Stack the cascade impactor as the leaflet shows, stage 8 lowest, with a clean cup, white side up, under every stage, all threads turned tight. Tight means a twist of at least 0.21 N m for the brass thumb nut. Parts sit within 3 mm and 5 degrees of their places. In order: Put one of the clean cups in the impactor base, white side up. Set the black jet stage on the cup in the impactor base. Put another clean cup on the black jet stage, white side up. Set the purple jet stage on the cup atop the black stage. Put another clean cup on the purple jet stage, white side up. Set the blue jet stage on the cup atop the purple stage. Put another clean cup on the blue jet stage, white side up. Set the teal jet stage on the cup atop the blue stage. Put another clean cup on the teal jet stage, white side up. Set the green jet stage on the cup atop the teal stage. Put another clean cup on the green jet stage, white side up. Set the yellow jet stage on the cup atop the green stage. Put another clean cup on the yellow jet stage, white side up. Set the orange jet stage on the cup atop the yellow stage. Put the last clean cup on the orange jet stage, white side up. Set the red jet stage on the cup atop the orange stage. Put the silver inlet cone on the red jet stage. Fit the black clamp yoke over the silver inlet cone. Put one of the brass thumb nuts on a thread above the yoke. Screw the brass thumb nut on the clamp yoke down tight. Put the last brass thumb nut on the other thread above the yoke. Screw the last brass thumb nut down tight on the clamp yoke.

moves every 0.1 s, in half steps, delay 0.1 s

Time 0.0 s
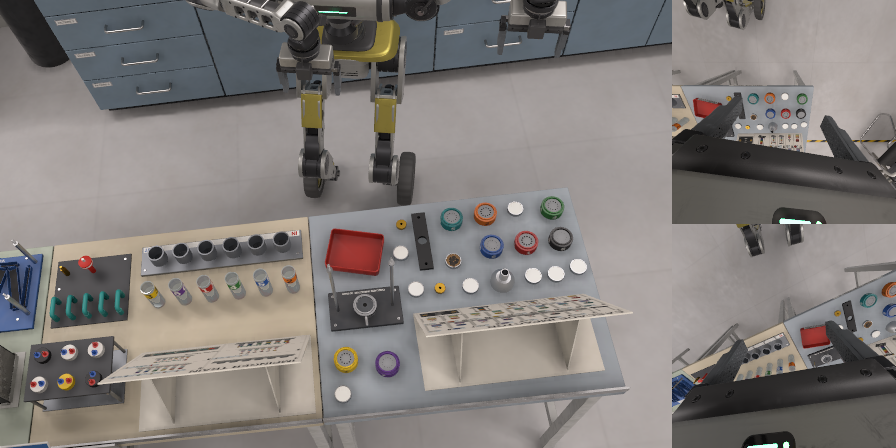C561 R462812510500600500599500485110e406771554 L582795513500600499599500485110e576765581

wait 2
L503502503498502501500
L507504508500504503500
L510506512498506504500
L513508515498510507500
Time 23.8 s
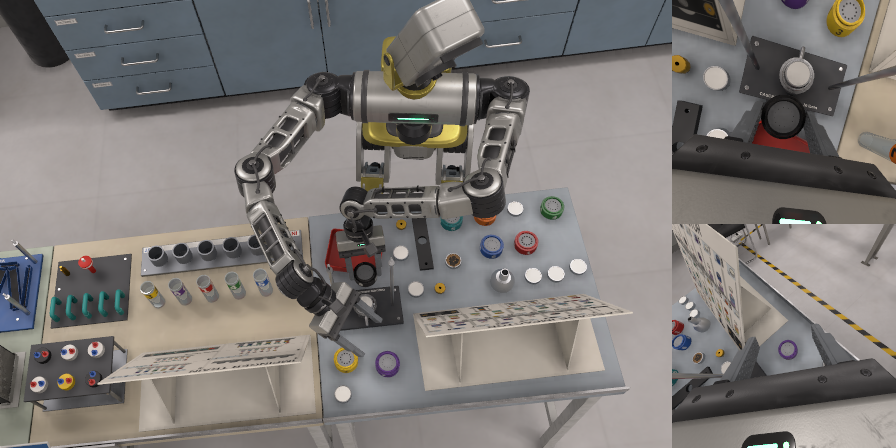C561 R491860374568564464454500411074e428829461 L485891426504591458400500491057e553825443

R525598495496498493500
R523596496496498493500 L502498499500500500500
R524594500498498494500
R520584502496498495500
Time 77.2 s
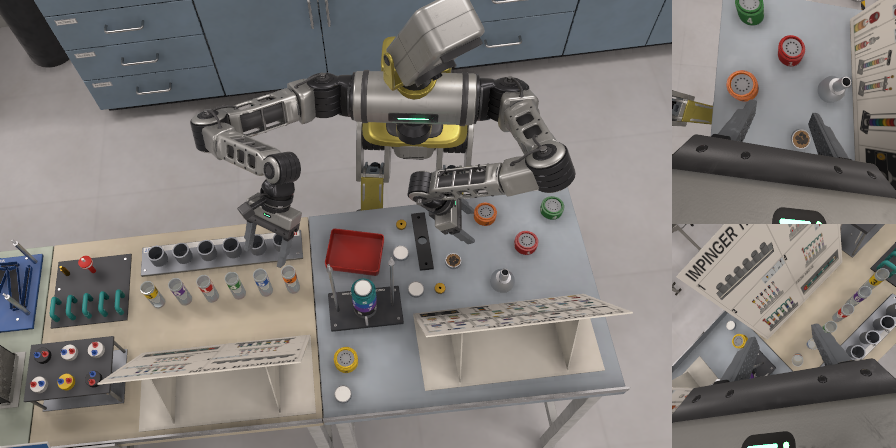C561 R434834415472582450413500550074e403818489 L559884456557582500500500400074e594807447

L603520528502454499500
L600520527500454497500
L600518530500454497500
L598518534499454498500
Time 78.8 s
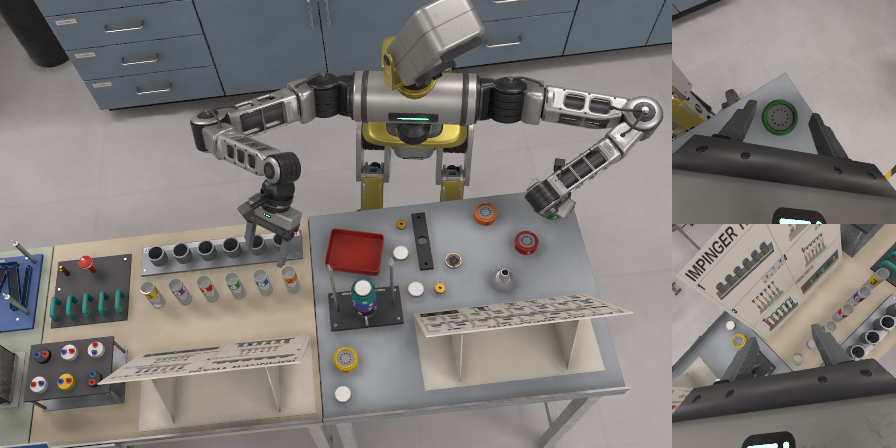C561 R434834415472582450413500550074e403818489 L611894477538582543576500435074e648833493

L500522503
L500526503
L500526500
L500524500
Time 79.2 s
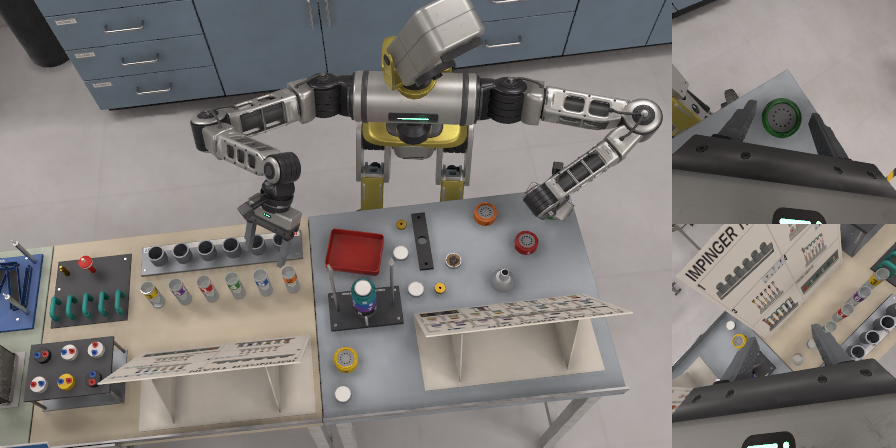C561 R434834415472582450413500550074e403818489 L611899477538582543576500435074e648833491

L500520500
L500512500500500500460
L500506500500500500460
L500502500500500500460
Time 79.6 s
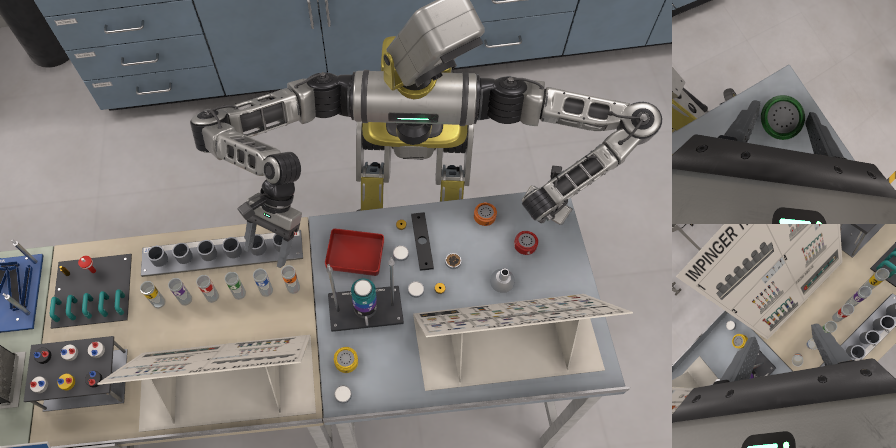C561 R434834415472582450413500550074e403818489 L611902477538582544576500435057e647834490

L500502500500500500490
L499500498500500500490
L496490498500502500490
L492478497500504500500
L477468488500512500500
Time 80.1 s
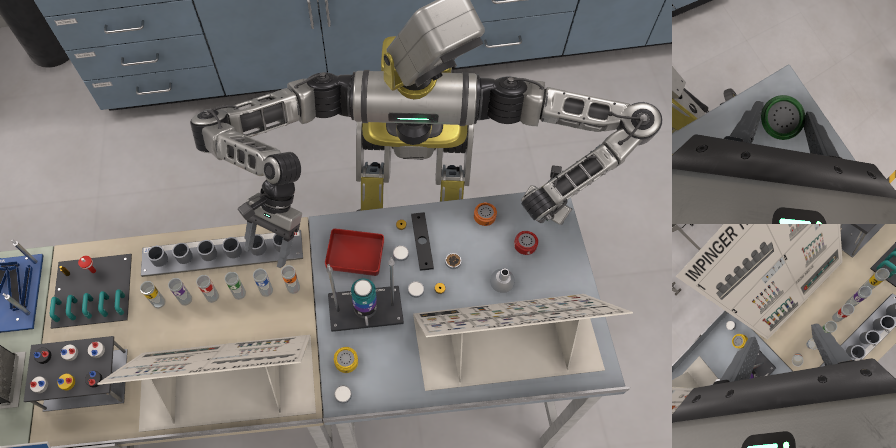C561 R434834415472582450413500550074e403818489 L610900477538582543575500434057e647833490

L458462478500522500500
L437462467500534500500
L422466459501542502500
L415472457501544502500
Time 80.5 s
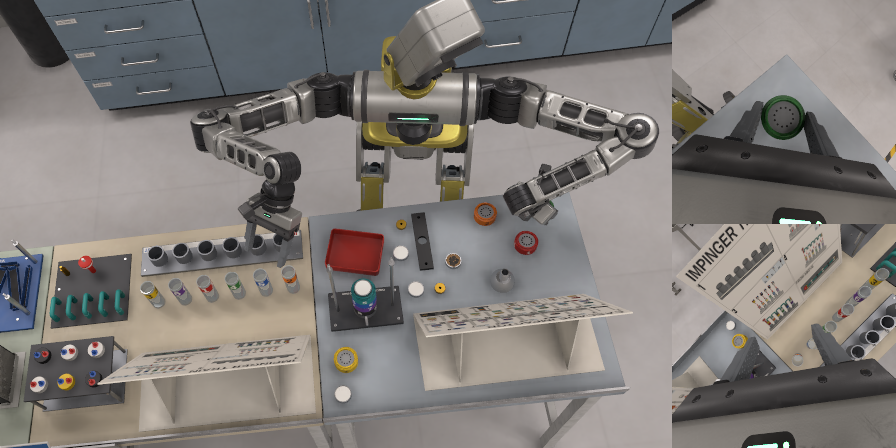C561 R434834415471582450414500550074e403818489 L598892470547582533557500418057e638826472

L414476455500544500500
L414480455500546500500
L413484456501546502500e393456431
L413484456501546502500e395456445
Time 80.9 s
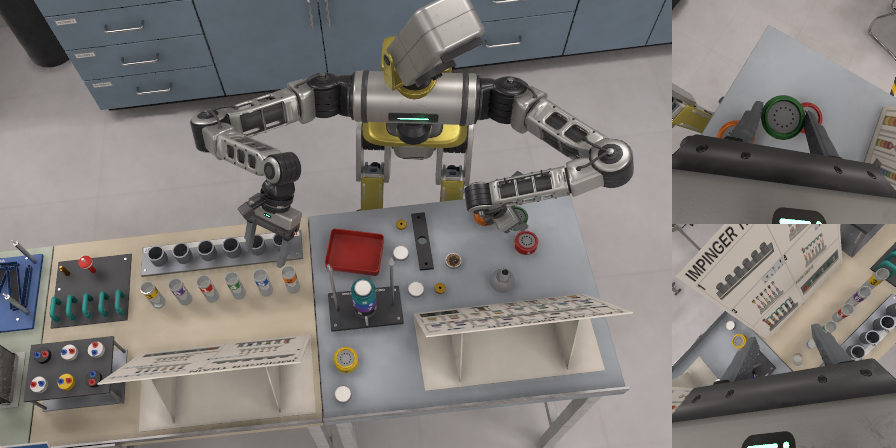C561 R434834415471582450414500550074e403818489 L579888460556582516527500404057e617819453

L414482455498546501500e395456461
L414484458498546501500e400458473
L414482458500546500500e406468480
L412478462501546502500e413468491
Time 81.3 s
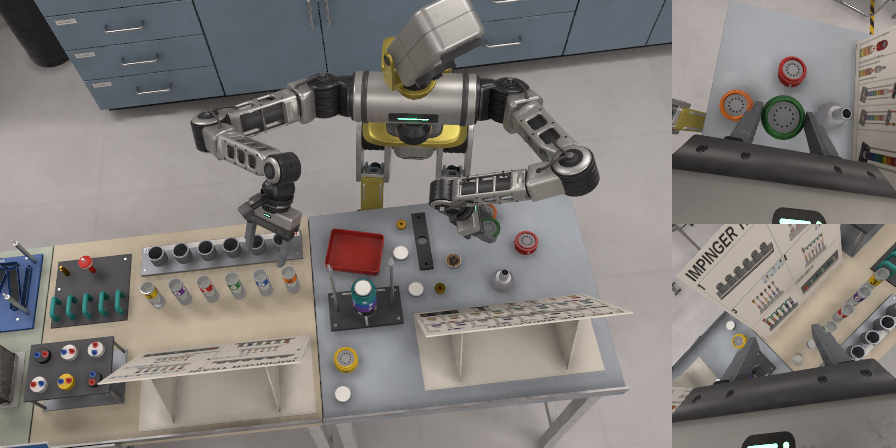C561 R434834415471582450413500550074e403818489 L561884451558582496493500400057e595810446

L412478462500546503500e416462501
L410476466498546501500e422470504
L409474468500546500500e429484503
L407474469500546500500
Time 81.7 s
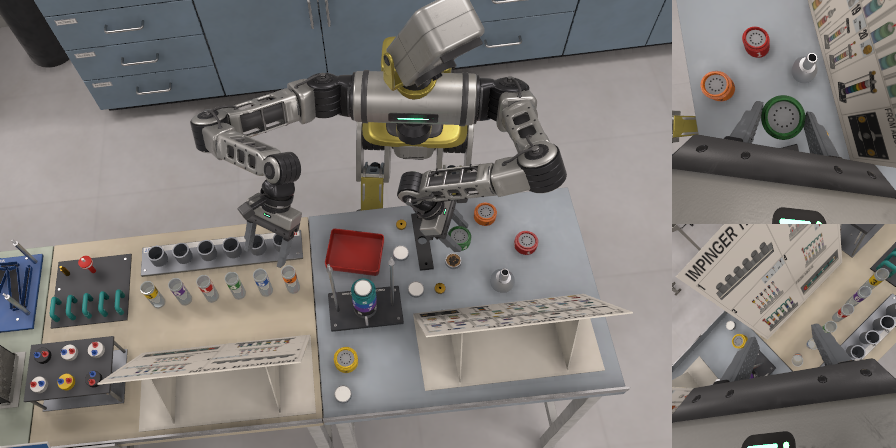C561 R434834415471582450414500550074e403818489 L541879443553582477459501409057e578805445

L406474470498546501500
L403474473498546501500
L404474474500546500500
L407476474500546500500e451494513
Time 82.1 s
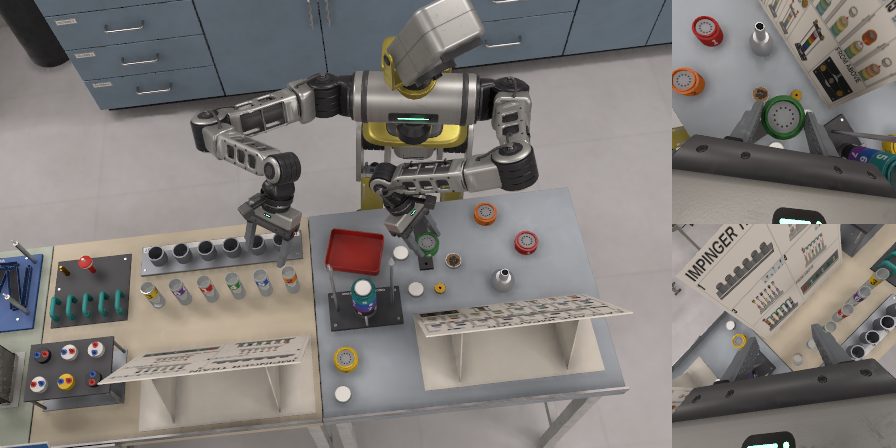C561 R434834415471582450413500550074e403818489 L521873437542582461431501428057e565804447

L408478473498546501500e456494514
L411478473500546503500e464496513
L415480475500546503500
L420484474498546501500
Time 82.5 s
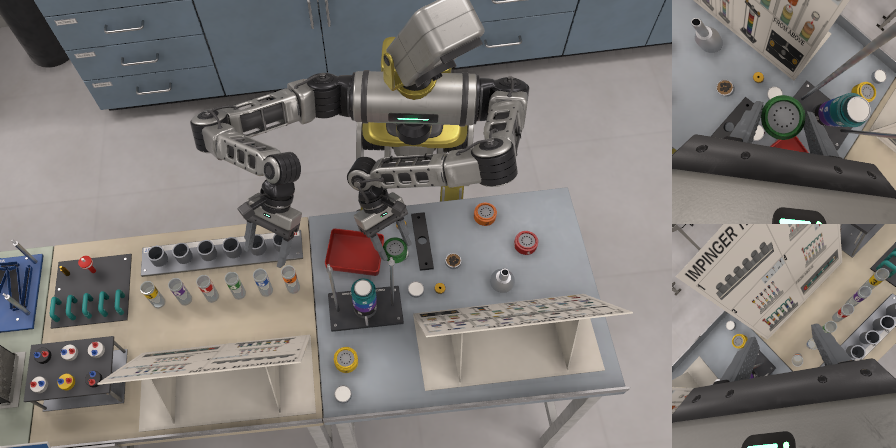C561 R434834415472582450413500550074e403818489 L502869431526582449411500455057e556803449

L424486476500546500500
L435488477500542500500e489514496
L449490481500536503500
L464494486500526503500
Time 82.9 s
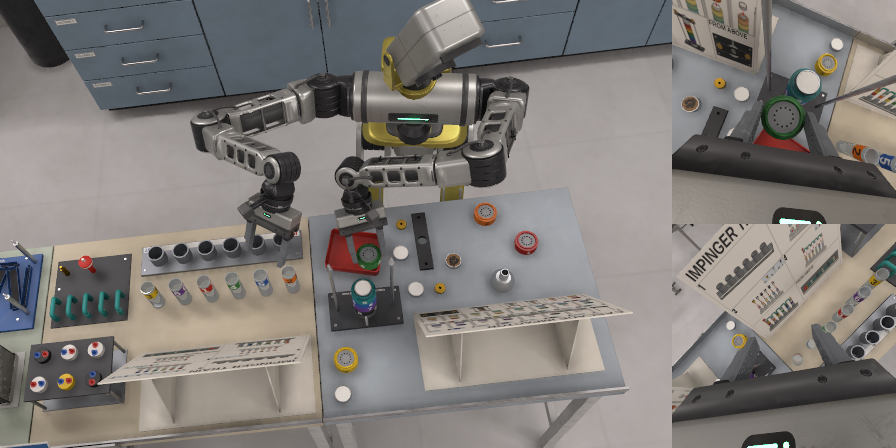C561 R434834415472582450413500550074e403818489 L488866427509582444401500484057e552806449

L477496491500516500500
L488498495500508500500
hold
hold
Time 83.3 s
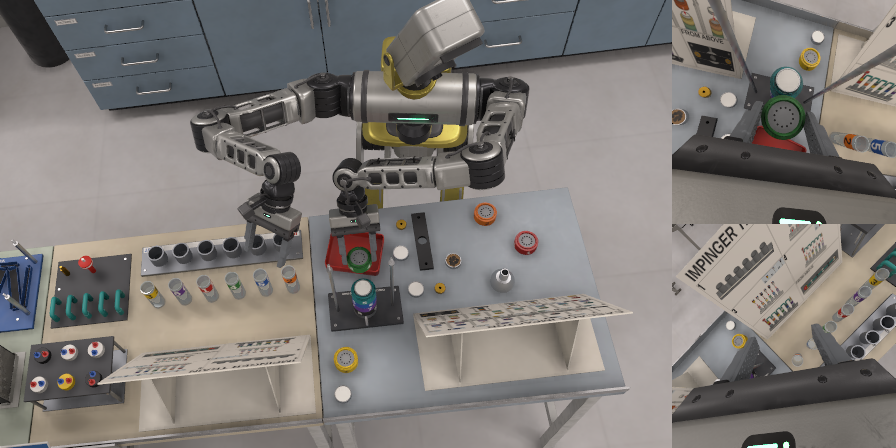C561 R434834415472582450413500550074e403818489 L484866425505582443400500492057e552806449

hold
L501500483
L504500465
L505500451498500501500
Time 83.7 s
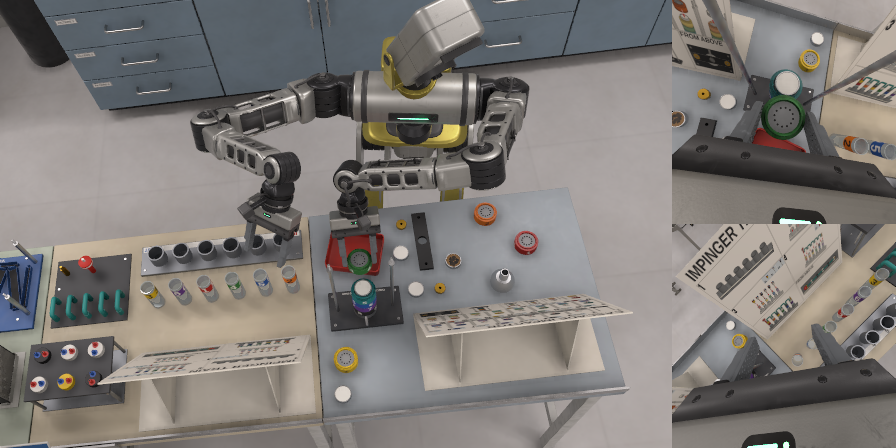C561 R434834415472582450413500550074e403818489 L485866422505582443400500492057e553807449

L503500445
L502500451
L503502461
L503508476
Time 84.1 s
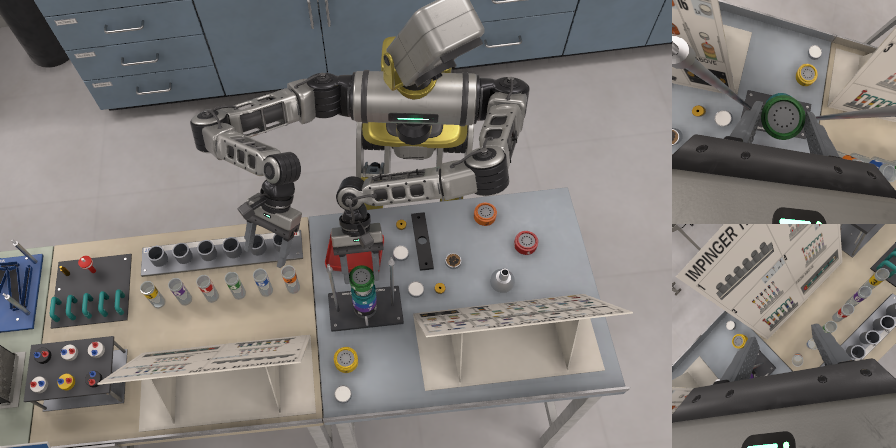C561 R434834415472582450413500550074e403818489 L486866411504582443400500492057e554809447

L502514487
L500516494
L499516498
L498514501
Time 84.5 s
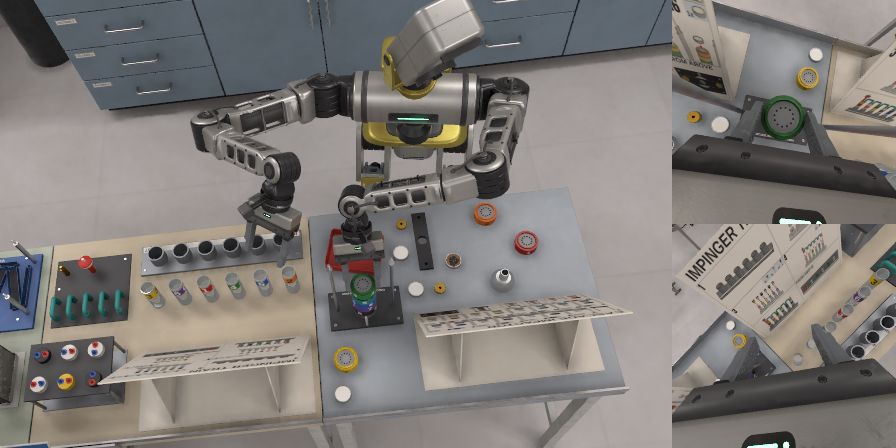C561 R434834415472582450413500550074e403818489 L486869410504582442400500492057e554811446

L498510501499500498513
hold
L500502500500500500500
hold
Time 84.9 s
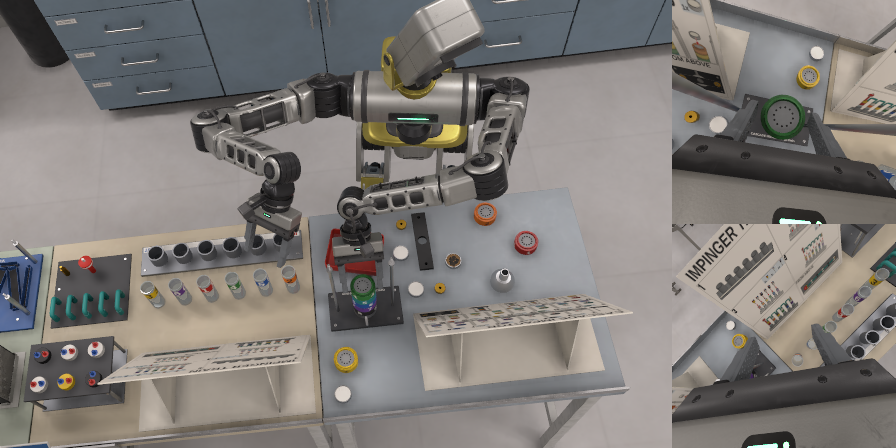C561 R434834415472582450413500550074e403818489 L486871410505581442400500492070e554812446

L501498502
L500488503
L501476507e501480507
L501462520503502500500
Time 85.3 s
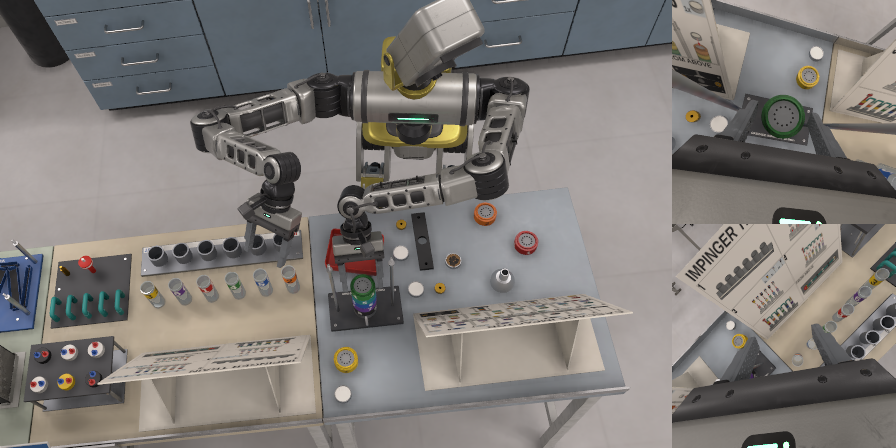C561 R434834415472582450413500550074e403818489 L486868410505581442400500492070e554810447

L506454537506504500500
L522456563511506501500
L543464581516506500504
L569474578518504500500
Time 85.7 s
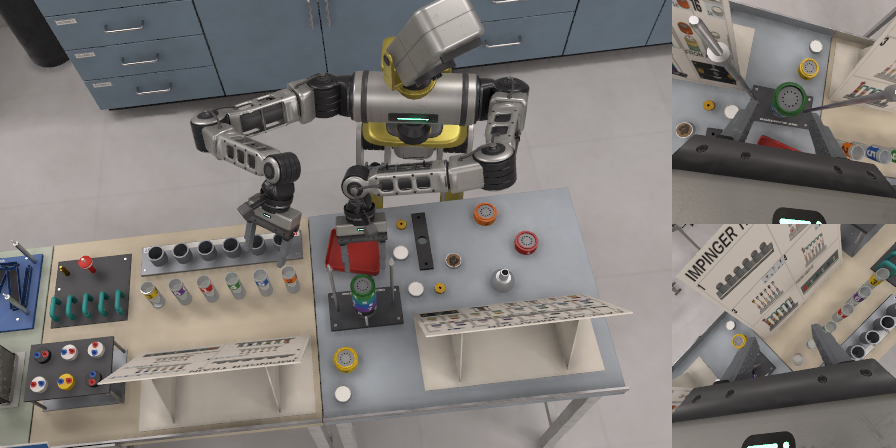C561 R434834415472582450413500550074e403818489 L490859423502585448400500496074e561804448

L590482565521502500500e590480494
L603486549521502500500e604486498
L606486538518502500500
L610488530517504498500
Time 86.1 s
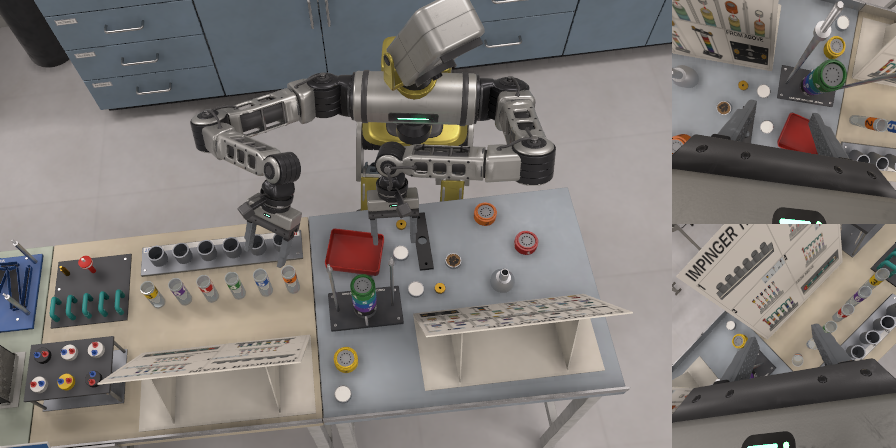C561 R434834415472582450413500550074e403818489 L511856434500592460400499498074e582801447

L612488526517506498500
L612486520519510497500
L610484514519512497500e614520534
L597484506519510497500e598520537
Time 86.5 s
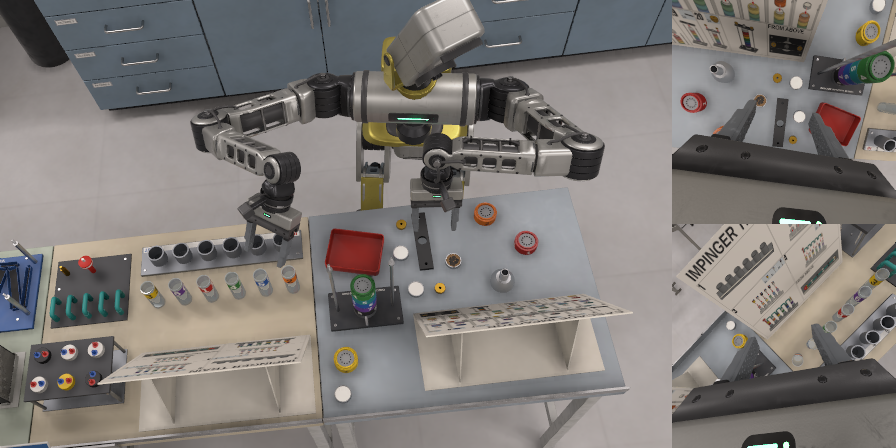C561 R434834415472582450413500550074e403818489 L534852439498596472400499505074e607805452

L582482501516508497500e576520533
L559484495514508498500e549516524
L539488493511506498500
L519494494
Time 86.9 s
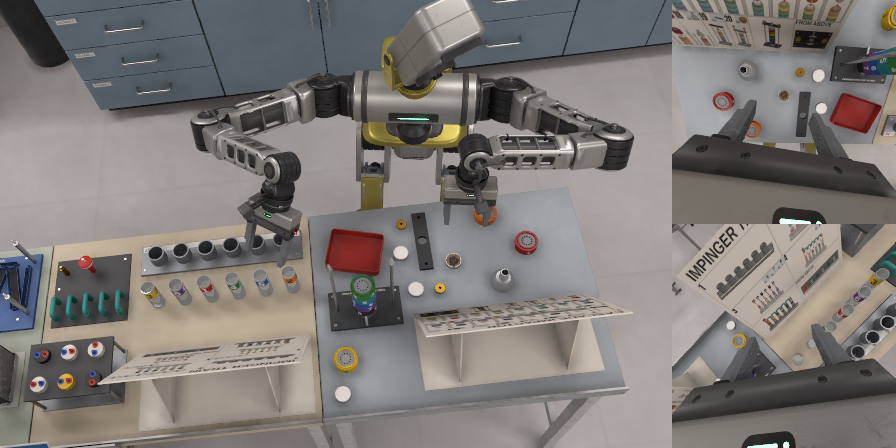C561 R434834415472582450413500550074e403818489 L547849439497598482401499511074e619808458

hold
L500500500
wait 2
B500500493
B500500480
